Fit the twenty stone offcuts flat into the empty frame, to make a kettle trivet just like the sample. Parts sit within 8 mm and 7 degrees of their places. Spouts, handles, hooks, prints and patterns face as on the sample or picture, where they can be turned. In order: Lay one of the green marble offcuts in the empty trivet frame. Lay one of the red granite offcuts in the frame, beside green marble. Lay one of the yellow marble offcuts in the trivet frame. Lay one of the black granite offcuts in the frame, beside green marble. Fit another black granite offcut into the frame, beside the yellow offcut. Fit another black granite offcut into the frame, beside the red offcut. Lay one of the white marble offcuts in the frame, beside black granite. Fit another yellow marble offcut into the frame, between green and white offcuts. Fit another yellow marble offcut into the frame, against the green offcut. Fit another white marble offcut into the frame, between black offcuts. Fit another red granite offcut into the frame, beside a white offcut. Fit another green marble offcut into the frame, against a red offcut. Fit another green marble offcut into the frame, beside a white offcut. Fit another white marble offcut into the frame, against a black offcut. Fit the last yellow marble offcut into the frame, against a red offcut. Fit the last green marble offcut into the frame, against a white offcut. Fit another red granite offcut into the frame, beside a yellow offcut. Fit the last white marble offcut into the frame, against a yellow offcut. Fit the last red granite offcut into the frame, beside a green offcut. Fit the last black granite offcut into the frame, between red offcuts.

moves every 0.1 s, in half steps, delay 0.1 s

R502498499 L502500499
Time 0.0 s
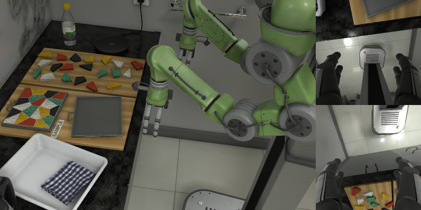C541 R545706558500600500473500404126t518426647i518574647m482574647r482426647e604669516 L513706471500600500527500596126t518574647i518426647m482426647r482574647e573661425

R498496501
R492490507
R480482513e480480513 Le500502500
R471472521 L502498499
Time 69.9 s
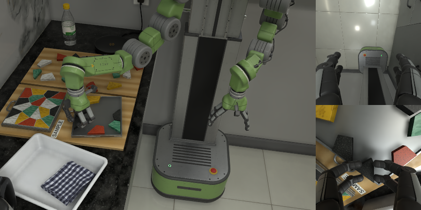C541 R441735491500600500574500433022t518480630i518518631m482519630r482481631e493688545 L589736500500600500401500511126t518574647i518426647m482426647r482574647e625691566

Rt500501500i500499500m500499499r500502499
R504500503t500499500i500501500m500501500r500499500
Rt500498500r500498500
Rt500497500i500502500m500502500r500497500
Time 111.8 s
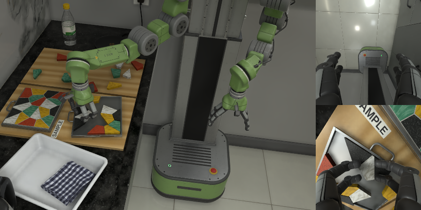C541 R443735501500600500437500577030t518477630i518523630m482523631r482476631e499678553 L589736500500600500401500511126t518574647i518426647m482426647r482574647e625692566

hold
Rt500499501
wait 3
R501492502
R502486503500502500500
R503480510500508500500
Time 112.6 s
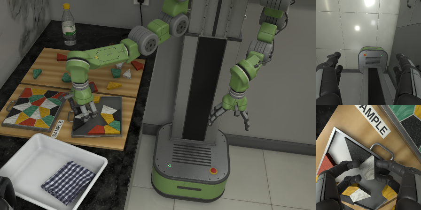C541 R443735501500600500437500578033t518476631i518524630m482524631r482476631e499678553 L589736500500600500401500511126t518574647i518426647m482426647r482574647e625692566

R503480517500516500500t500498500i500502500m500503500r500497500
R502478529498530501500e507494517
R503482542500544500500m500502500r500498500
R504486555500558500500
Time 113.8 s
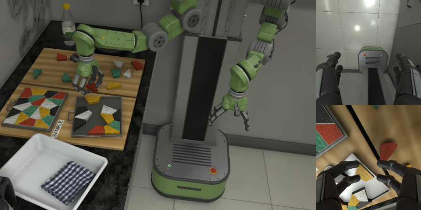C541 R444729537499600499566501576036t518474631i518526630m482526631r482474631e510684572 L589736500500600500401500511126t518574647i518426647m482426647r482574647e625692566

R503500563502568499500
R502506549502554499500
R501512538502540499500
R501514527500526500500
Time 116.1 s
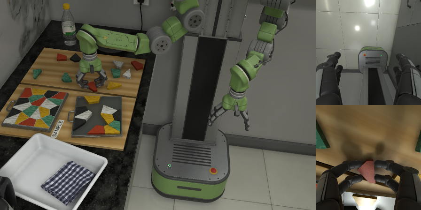C541 R444738552500600500596500528024t518480631i518520630m482521631r482479631e515691577 L589736500500600500401500511126t518574647i518426647m482426647r482574647e625692566

Rt500503500i500500501r500499500
Rt500500499i500499499m500498499r500503499
Rt500501498i500496498m500494498r500507498
Ri500497498m500495498r500505498
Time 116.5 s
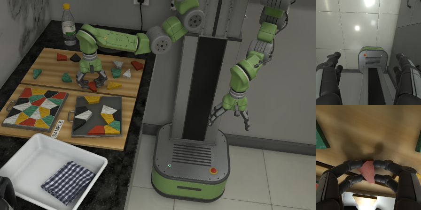C541 R444738552500600500596500528021t518481631i518518631m482521631r482479631e515691577 L589736500500600500401500511126t518574647i518426647m482426647r482574647e625692566

R501494502
R501488502i500496499r500506498
R503482501
R503478501m500495499
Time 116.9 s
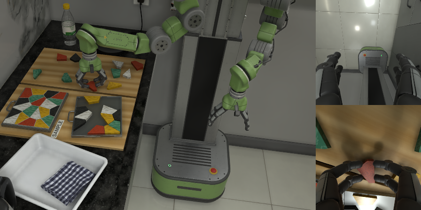C541 R444737552500600500596500528021t518481630i518518630m482520631r482479631e515690577 L589736500500600500401500511126t518574647i518426647m482426647r482574647e625692566

R503472496501492502500m500495498
R505470488500484500500
R507474480500468500500r500507497
R508478470500454500500i500496498m500495498
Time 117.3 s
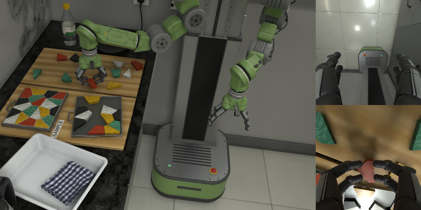C541 R445732551500600500594500534021t518481630i518518631m482519631r482479631e515688577 L589736500500600500401500511126t518574647i518426647m482426647r482574647e625692566

R512482459500438500500
R515488448500424500500t500502499m500494497r500508496
R516494443500412500500
R517496440500408500500
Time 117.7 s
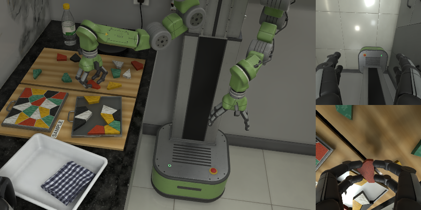C541 R447729542500600500570500571021t518481630i518518631m482519631r482479631e514684575 L589736500500600500401500511126t518574647i518426647m482426647r482574647e625692566

R516498438500406500500
R518498437497406499500
R518498437497406499500
R517498440500406500500
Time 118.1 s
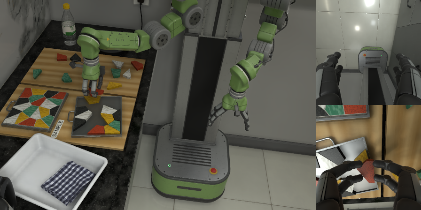C541 R450728528500600501508499600021t519481630i518518631m482519631r482479631e512681571 L589736500500600500401500511126t518574647i518426647m482426647r482574647e625692566

R515498446500414500500
R514498451497424499500
R511498462497438499500
R509498472498454501500
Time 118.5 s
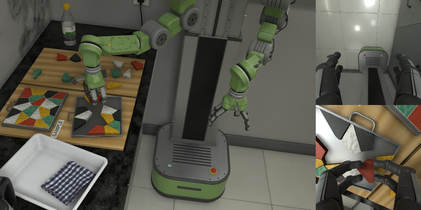C541 R453729516500600501446499584021t519481630i518518631m482519631r482479631e510678566 L589736500500600500401500511126t518574647i518426647m482426647r482574647e625692566

R508504482498468501500
R505508488500480500500
R503510494500490500500i500495497
R503510498498496501500
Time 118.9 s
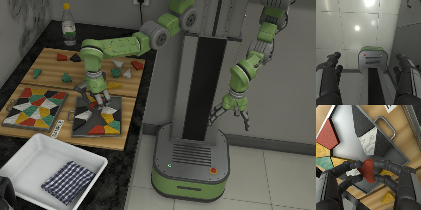C541 R454730511500600501426500567021t519481630i518518631m482519631r482479631e510677563 L589736500500600500401500511126t518574647i518426647m482426647r482574647e625692566

R503506501t500502500
R501502502i500495498
R501500502500500500500
Rm500494498
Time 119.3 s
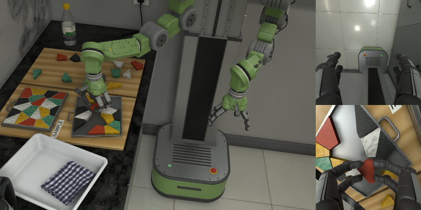C541 R454731510500600500424500565021t519481630i518518630m482519631r482479631e510678563 L589736500500600500401500511126t518574647i518426647m482426647r482574647e625692566

Rt500501500i500497499m500496499r500506497
hold
Ri500497498
Rr500507497
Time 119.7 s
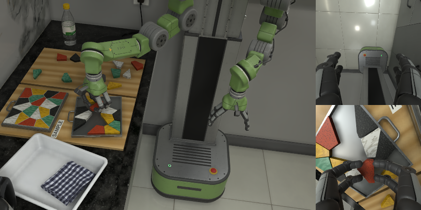C541 R454732510500600500424500565021t519481631i518518631m482519631r482479631e510678563 L589736500500600500401500511126t518574647i518426647m482426647r482574647e625692566

hold
R502498503500498500500
R501500506500496500500
R501502506500494500500
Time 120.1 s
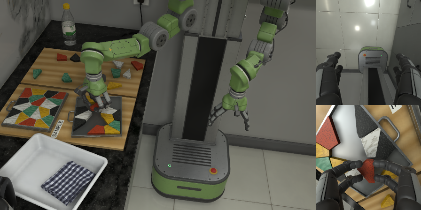C541 R454732511500600500424500564021t519481631i518518631m482520631r482479631e510678564 L589736500500600500401500511126t518574647i518426647m482426647r482574647e625692566

R503502505500494500500
R504504503
R503506501
R501508502
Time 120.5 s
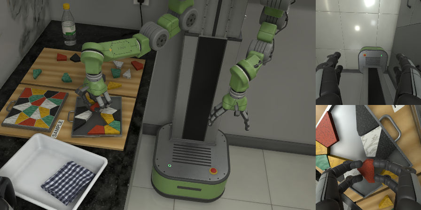C541 R454733511500600500422500562021t519481631i518518631m482520631r482479631e510678564 L589736500500600500401500511126t518574647i518426647m482426647r482574647e625692566

R501508502
R503506501
R503504498m500497499r500505498
R504504500t500500499i500499500m500499500r500502499
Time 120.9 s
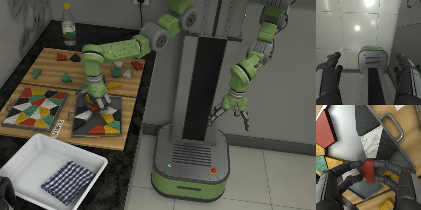C541 R455735511500600500422500562021t519481631i518518631m482520631r482479631e510679564 L589736500500600500401500511126t518574647i518426647m482426647r482574647e625692566

Rt500499500i500501500m500501500r500499500
Rt500498500i500502500m500502500r500498500
R501498502t500497500i500503500m500503500r500497500
Rt500496500i500505500m500504500r500497500
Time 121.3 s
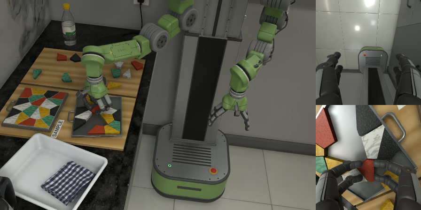C541 R455735511500600500422500562023t519480630i518519631m482521631r482478631e510679564 L589736500500600500401500511126t518574647i518426647m482426647r482574647e625692566

Rr500498499
hold
hold
Ri500501500
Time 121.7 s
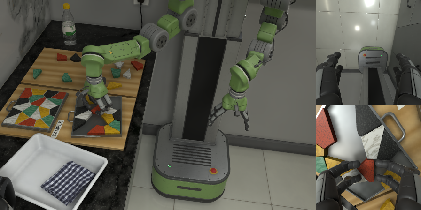C541 R455736511500600500422500562031t519476630i518524631m482524631r482476631e510679564 L589736500500600500401500511126t518574647i518426647m482426647r482574647e625692566

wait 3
R501492502
R501486502500502500500
R496482509500508500500
R489478518500516500500t500498500i500502500m500502499r500498500
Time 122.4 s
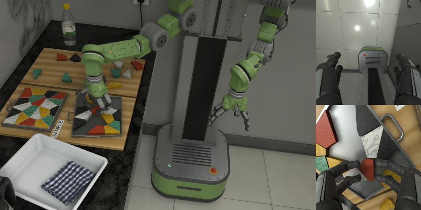C541 R455734511500600500422500563031t519476630i518524631m482524631r482476631e510679564 L589736500500600500401500511126t518574647i518426647m482426647r482574647e625692566

R482478529500530500500
R471482542500544500500i500502500m500502500
R460488555500558500500m500501500
R450492567500570500500
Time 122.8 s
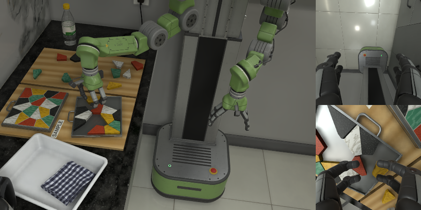C541 R449730518500600500442500581035t519474630i518525631m482526630r482474631e509678565 L589736500500600500401500511126t518574647i518426647m482426647r482574647e625692566

R444496575501582502500
R440498582501586502500
R439500583500588500500
R439498583501588502500
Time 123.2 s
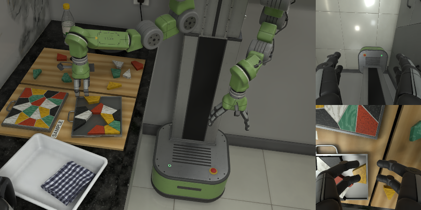C541 R437730534500600500499500600036t519474630i518526631m482526631r482474631e505680569 L589736500500600500401500511126t518574647i518426647m482426647r482574647e625692566

R439498583501588502500
R442498581501586502500
R447498573501578502500
R455498562501568502500
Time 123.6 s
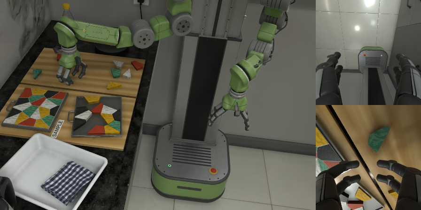C541 R423730552500600500560500580036t519474630i518526631m482526631r482474631e497681572 L589736500500600500401500511126t518574647i518426647m482426647r482574647e625692566

R464502550501554502500
R474508540501540502500
R482512526500526500500
R490510515500516500500
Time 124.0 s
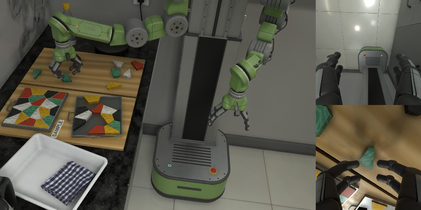C541 R416731561500600500585500553036t519474630i518526631m482526631r482474631e491682575 L589736500500600500401500511126t518574647i518426647m482426647r482574647e625692566

R498506508501508502500
hold
hold
hold
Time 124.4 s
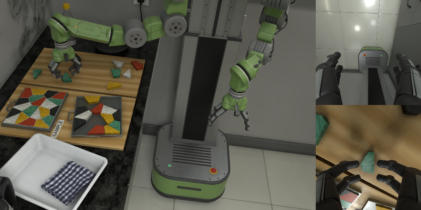C541 R415733563500600500588500548036t519474630i518526631m482526631r482474631e490683576 L589736500500600500401500511126t518574647i518426647m482426647r482574647e625692566

hold
R502506499
R502514499
R503516501
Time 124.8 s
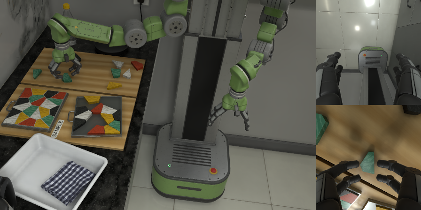C541 R415734562500600500588500548036t519474630i518526631m482526631r482474631e490683576 L589736500500600500401500511126t518574647i518426647m482426647r482574647e625692566

R501518502
R501516502
R503512501t500503500i500497500m500497500r500503500
Rt500506500i500495500m500495500r500505500
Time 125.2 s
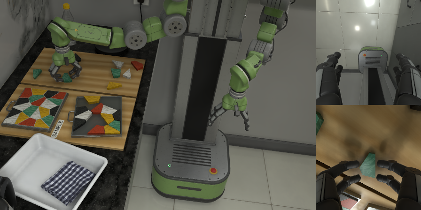C541 R414738562500600500588500548035t519474630i518526631m482526631r482474631e490685575 L589736500500600500401500511126t518574647i518426647m482426647r482574647e625692566

Rt500505500i500495500r500505500
Ri500495500m500495500r500505500
Rt500499500i500495500m500495500r500505500
Rt500497500i500499500m500499500r500501500
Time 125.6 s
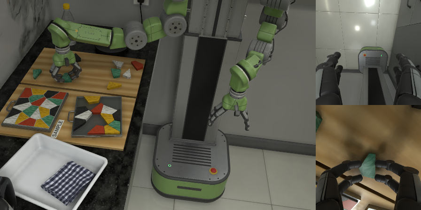C541 R415738562500600500588500548026t519479631i518521631m482521631r482479631e490685576 L589736500500600500401500511126t518574647i518426647m482426647r482574647e625692566

Rt500500499i500496498m500497498r500504498
Rt500502498i500495497m500495497r500506496
Rr500506497
Rt500502499
hold
R502494503
R501488502
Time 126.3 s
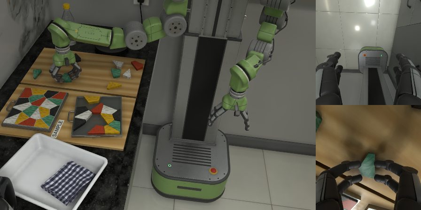C541 R415738562500600500588500548026t519478630i518520630m482520630r482478631e490685576 L589736500500600500401500511126t518574647i518426647m482426647r482574647e625692566

R501482502
R504476500
R509472492500506500500
R515470482500514500500
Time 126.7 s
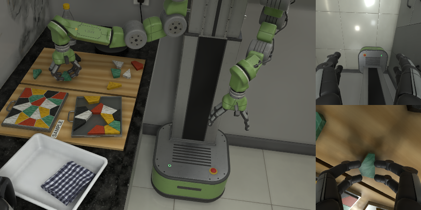C541 R415735562500600500588500548026t519478630i518520630m482520630r482478631e490684576 L589736500500600500401500511126t518574647i518426647m482426647r482574647e625692566

R529474466499524498500
R541476450500536500500
R555482430500550500500
R567488414499560498500
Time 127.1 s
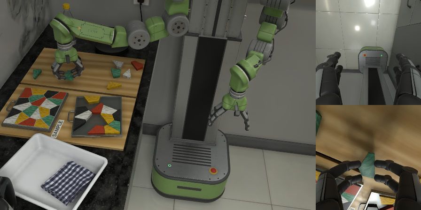C541 R420730555499600500595500532026t519478630i518520630m482520630r482478631e494684573 L589736500500600500401500511126t518574647i518426647m482426647r482574647e625692566

R574494403499568498500
R576498398500572500500
R572500404500568500500
R565498415499560498500
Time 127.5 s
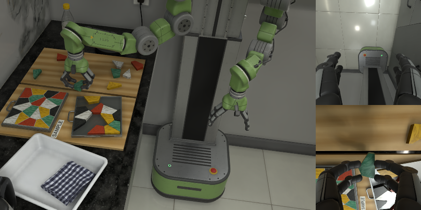C541 R435728535499600501599501483026t519478630i518520630m482520630r482478631e501688568 L589736500500600500401500511126t518574647i518426647m482426647r482574647e625692566

R554498433497548499500
R541500450497538499500
R527504466499526498500
R518508479499516498500
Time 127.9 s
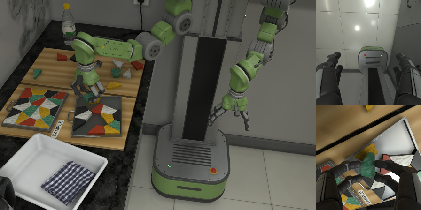C541 R447729519499600501585501448026t519478630i518520630m482520630r482478631e505691563 L589736500500600500401500511126t518574647i518426647m482426647r482574647e625692566

R510510490499508498500
R505510497500504500500
R503506498
R503502501498500501500
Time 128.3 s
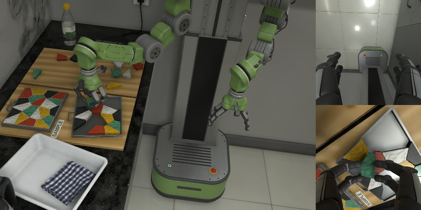C541 R449731516500600501581500441026t519478630i518520630m482520630r482478631e505692562 L589736500500600500401500511126t518574647i518426647m482426647r482574647e625692566

hold
hold
hold
R503500501
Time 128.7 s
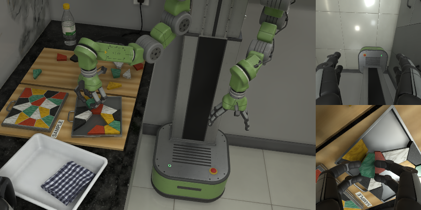C541 R449731516500600500581500441026t519478630i518520630m482520630r482478631e505693562 L589736500500600500401500511126t518574647i518426647m482426647r482574647e625692566

R503504501500498500500
R501506502
R501506502
R501508502
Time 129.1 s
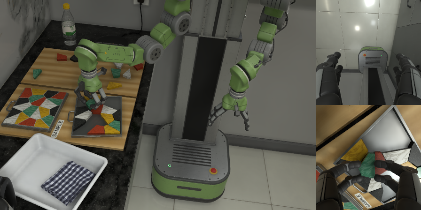C541 R449733516500600500581500442026t519478630i518520630m482520630r482478631e506694562 L589736500500600500401500511126t518574647i518426647m482426647r482574647e625692566

R503510501
R503508501
R503506501t500501500i500497499m500497499r500505498
Ri500499500m500499500r500502500
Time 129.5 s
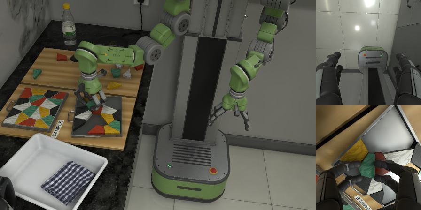C541 R449735516500600500581500442026t519478630i518520630m482520630r482478631e506695563 L589736500500600500401500511126t518574647i518426647m482426647r482574647e625692566

Rt500499500i500501500m500501500r500499500
Rt500498500i500502500r500498500
Rt500497500i500503500m500503500r500497500
Ri500504500m500504500
